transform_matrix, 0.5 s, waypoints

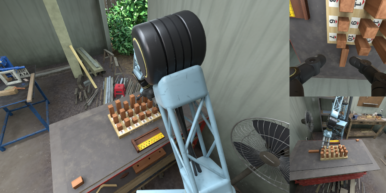R 701 128 191, 19 -29 -94, 85 53 1, 50, tips 0 -38 175, 30 124 157, 0 36 178, -30 125 157. Base. Camera 25 202 823, 76 -1 -65, -2 -100 0
matrix: -0.491 0.850 0.191 0.701 0.798 0.526 -0.294 0.128 -0.350 0.008 -0.937 0.191; gripper: 0.050; thumb: 0.000 -0.038 0.175; index: 0.030 0.124 0.157; middle: 0.000 0.036 0.178; ring: -0.030 0.125 0.157
base: 0.000 0.000 0.000

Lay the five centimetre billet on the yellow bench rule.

matrix: -0.507 0.841 0.189 0.560 0.789 0.541 -0.291 0.262 -0.347 0.001 -0.938 0.189; thumb: 0.000 -0.037 0.175; index: 0.030 0.125 0.156; middle: 0.000 0.037 0.178
